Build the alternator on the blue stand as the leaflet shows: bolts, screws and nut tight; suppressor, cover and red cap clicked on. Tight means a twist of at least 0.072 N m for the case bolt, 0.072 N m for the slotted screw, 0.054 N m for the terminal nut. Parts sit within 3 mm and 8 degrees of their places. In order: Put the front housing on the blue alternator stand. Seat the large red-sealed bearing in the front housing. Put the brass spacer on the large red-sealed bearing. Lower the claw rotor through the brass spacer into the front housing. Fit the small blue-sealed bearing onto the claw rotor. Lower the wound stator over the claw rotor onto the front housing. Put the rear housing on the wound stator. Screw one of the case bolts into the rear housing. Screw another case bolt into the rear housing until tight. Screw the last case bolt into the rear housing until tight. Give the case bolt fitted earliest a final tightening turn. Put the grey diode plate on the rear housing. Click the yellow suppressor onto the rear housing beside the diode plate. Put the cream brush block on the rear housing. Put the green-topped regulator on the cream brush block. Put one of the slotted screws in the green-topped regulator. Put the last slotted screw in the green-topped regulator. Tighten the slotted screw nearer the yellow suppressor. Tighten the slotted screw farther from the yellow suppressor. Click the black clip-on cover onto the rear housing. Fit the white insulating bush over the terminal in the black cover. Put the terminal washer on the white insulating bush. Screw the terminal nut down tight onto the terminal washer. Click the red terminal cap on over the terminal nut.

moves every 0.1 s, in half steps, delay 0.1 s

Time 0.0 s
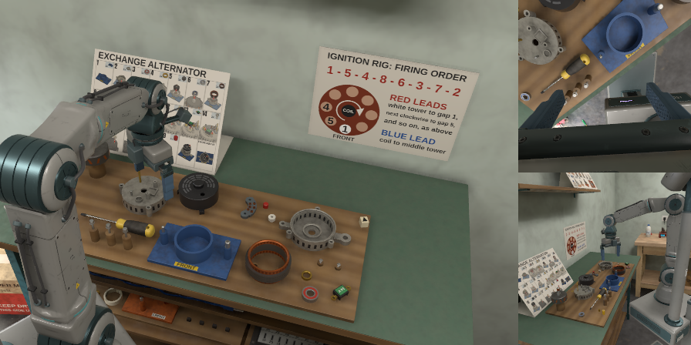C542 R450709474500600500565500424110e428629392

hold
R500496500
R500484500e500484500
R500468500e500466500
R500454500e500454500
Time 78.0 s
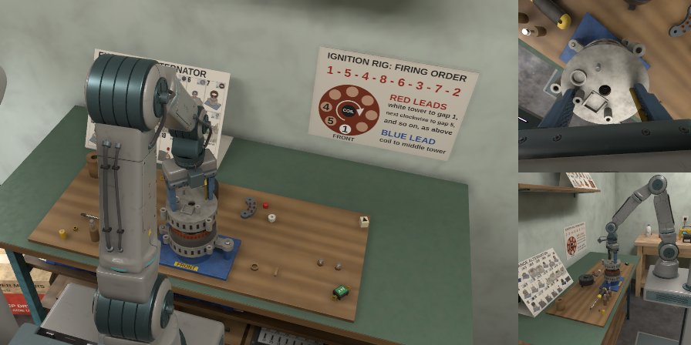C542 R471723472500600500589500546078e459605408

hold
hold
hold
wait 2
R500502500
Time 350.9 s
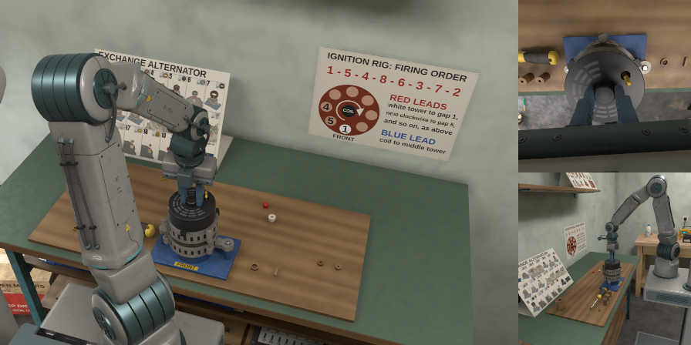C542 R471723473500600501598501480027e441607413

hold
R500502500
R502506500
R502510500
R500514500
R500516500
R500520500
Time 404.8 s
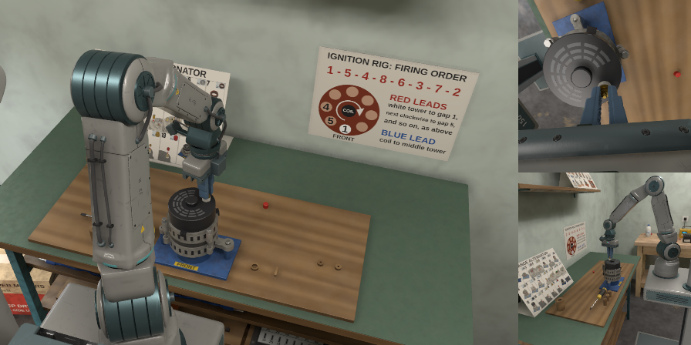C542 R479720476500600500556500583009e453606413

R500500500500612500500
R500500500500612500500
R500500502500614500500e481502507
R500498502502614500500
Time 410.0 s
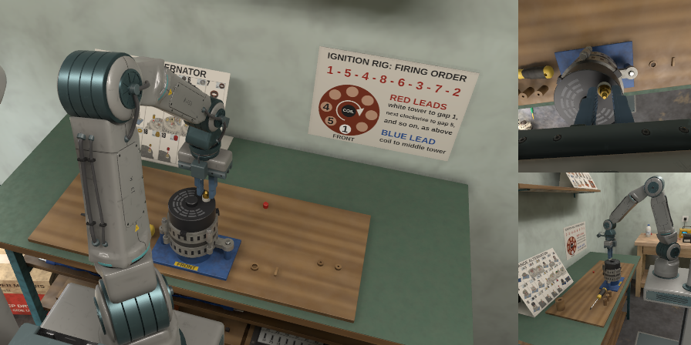C542 R479720477500600501598500479019e449607414

R500500500498388500500
R500500500500388500500
R500500500500388500500
R500500500500388500500
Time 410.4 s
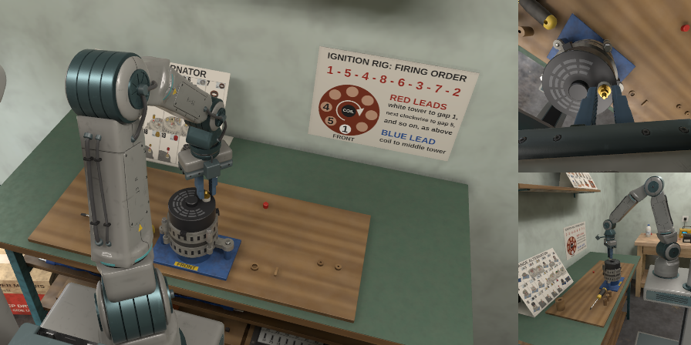C542 R479720477500600500583500556019e452606414

R500500500500390500500
R500500500500422500500
R500500500500466500500
R500500500
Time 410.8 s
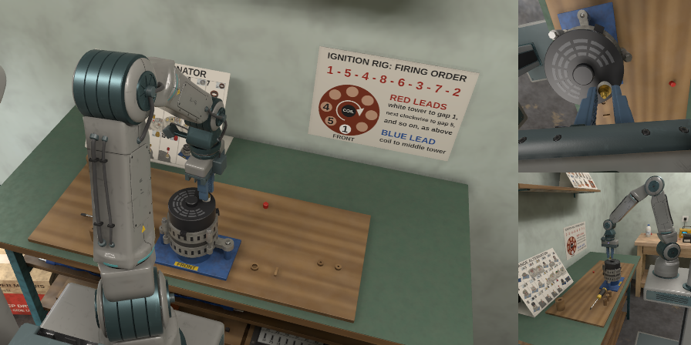C542 R479720477500600500533500594019e455606413

R500500500500500500481
hold
hold
hold
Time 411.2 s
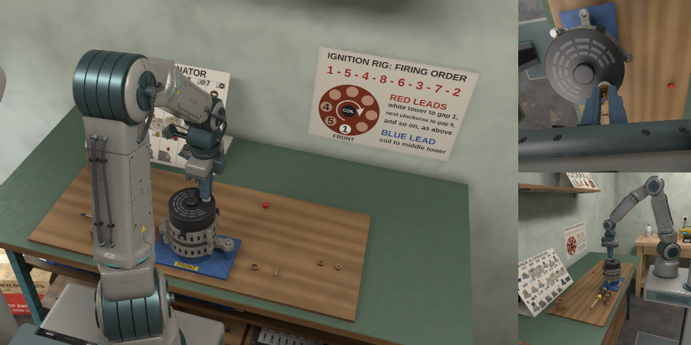C542 R479720477500600500532500595009e455606413

R500500500500504500500
R500500500500536500500
R500500500500578500500e486502503
R500500500500606500500
R500500500500612500500
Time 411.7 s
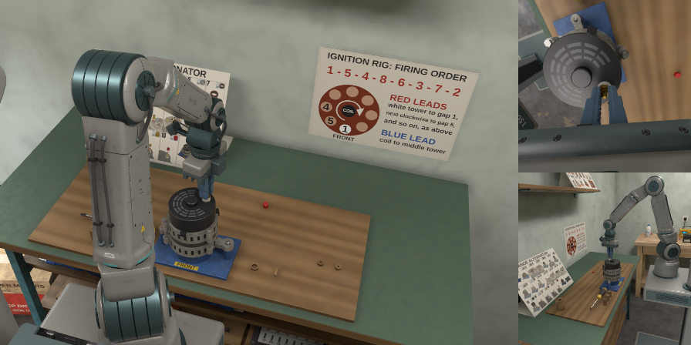C542 R479720477500600500556500583009e454606413

R500500500500612500500
R500500500500612500500
R500500500500614500500e481502507
R500500500502614500500
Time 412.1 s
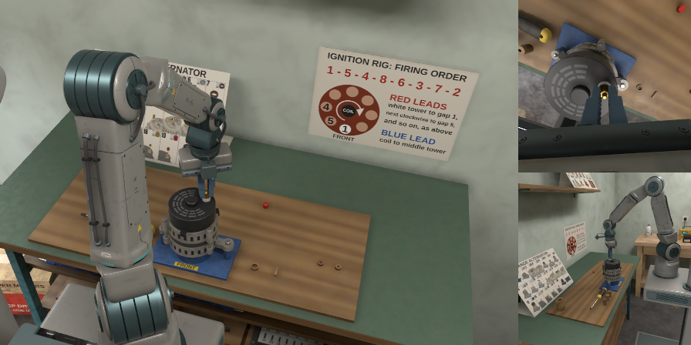C542 R479720476500600500598500518009e451606414

R500500500500612500500
R500498500500612500500
R500498500500614500500e475506508
R500498500502614500500
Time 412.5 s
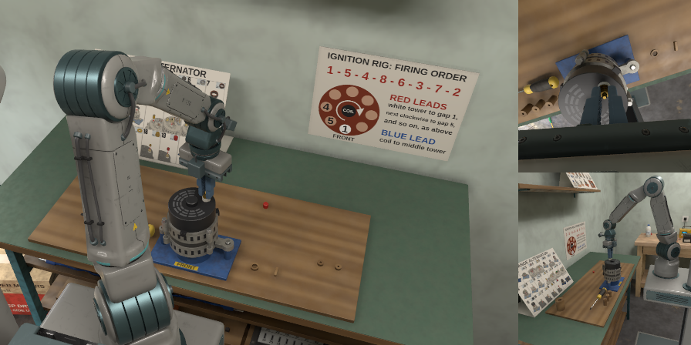C542 R479720476500600500581500441009e447607415

R500498500502612500500
R500498500500612500500
R502498500500612500500e459512518
R502498500500612500500
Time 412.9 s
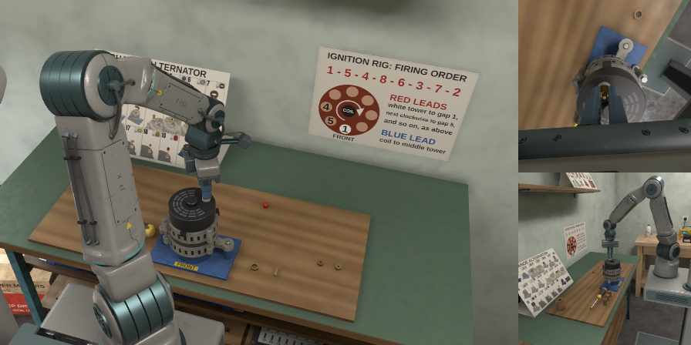C542 R479720477500600500513500401009e441609417

R502498500502614500500
R500500500500500500500
R500500500
hold
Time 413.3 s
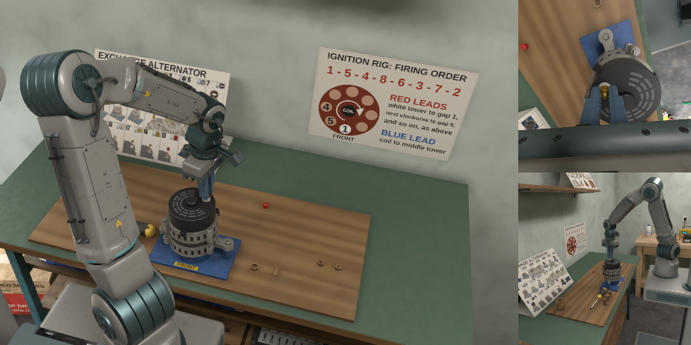C542 R479720477500600500460500408010e435611420

hold
hold
R502500500500502500500
R502500500500508500500
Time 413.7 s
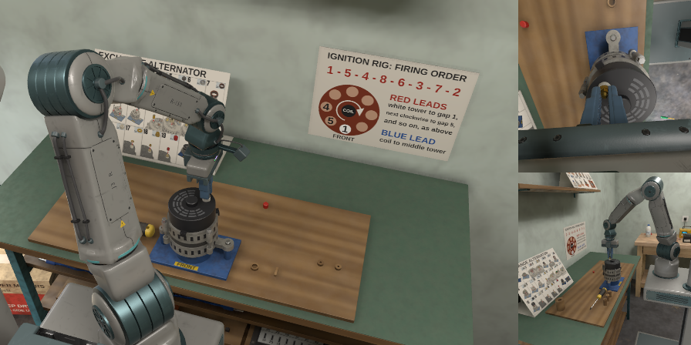C542 R479720477499600500474500403009e437610419

R502500500500516500500
R502500500500520500500
R500500500500520500500e485506506
hold
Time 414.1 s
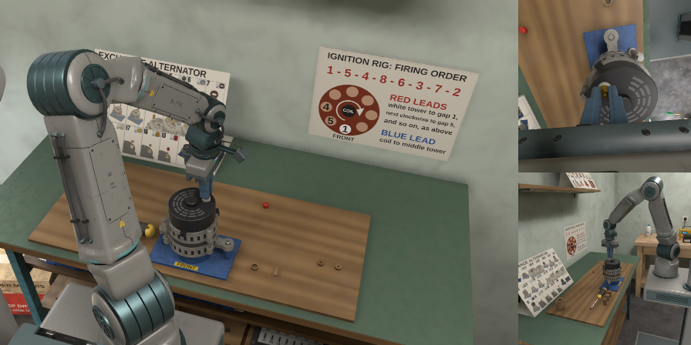C542 R479720477499600500466500406010e437610419

R500500500
hold
R500500500500502500500
hold
R500500500500502500510
R500500500500502500509
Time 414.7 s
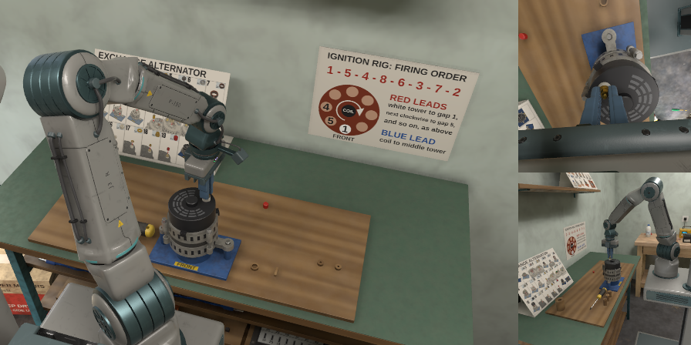C542 R479720476499600500461500408010e435611420

hold
hold
R500498500
R502482500
R502466500500498500500
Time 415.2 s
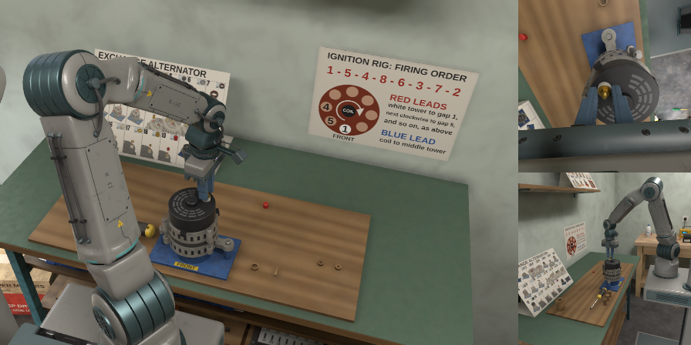C542 R479720477499600500461500408019e435611420

R508460506500496500500
R516468517500490500500
R533492535500480500500
R551518549500472500510
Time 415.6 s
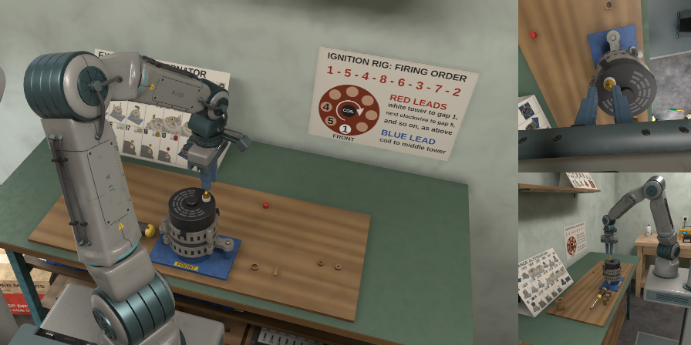C542 R481712479499600500466500406019e437609417

R561546555500468500500
R561564557500466500500
R559574556500466500500
R556576554502468500500
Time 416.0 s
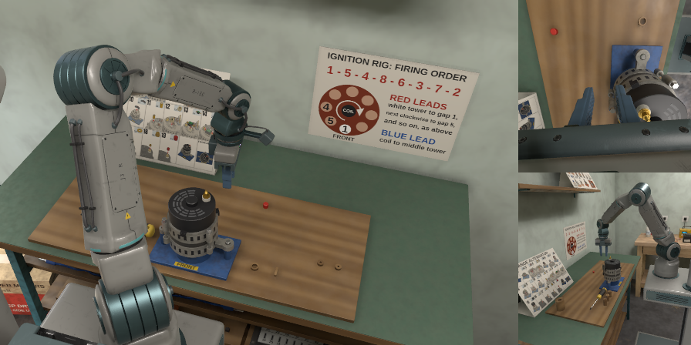C542 R493722490499600500488500401029e441617434

R555578555502468500500
R556578554502468500500e546564577
R556578554502468500500
R555576555502470500500
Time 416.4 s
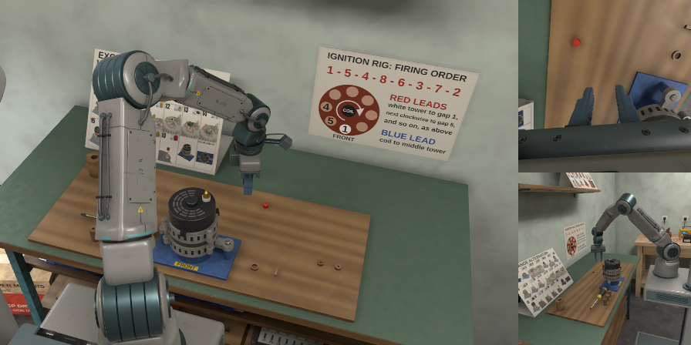C542 R505738502499600500511500401029e450629452

R551570549502472500500
R546564544502474500500
R535554535502480500500
R525544525502486500500
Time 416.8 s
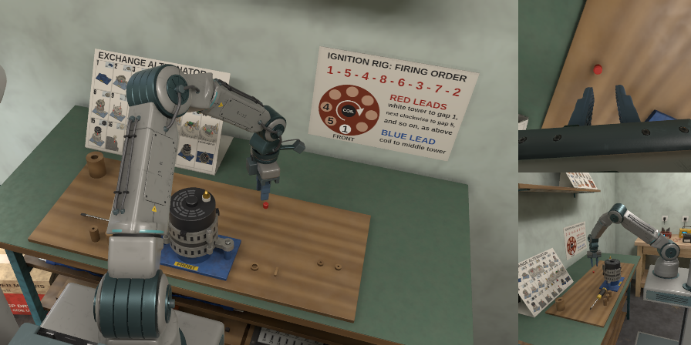C542 R514752512499600500530501405029e460642463

R513532511
R503522505
R500510500500500498500
hold
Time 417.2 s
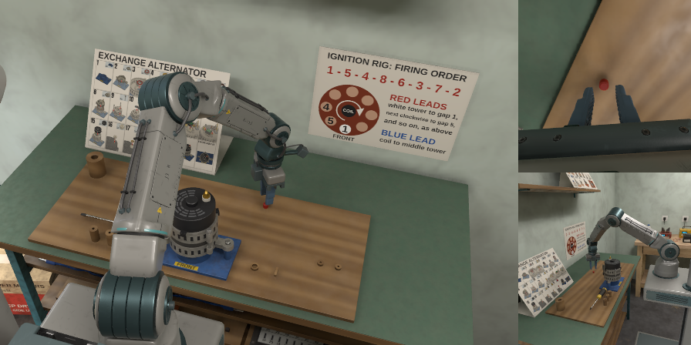C542 R517759514499600501534501406029e464648467

R500500500
hold
R500504500
R500518500
R500536500
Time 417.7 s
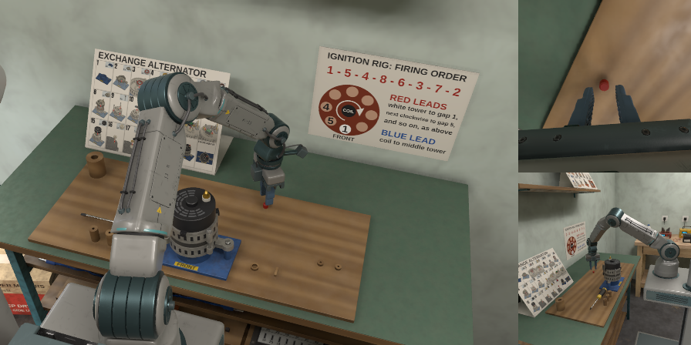C542 R517759515500600500534500406029e464649467

R500536500
R498526500
hold
R500504500
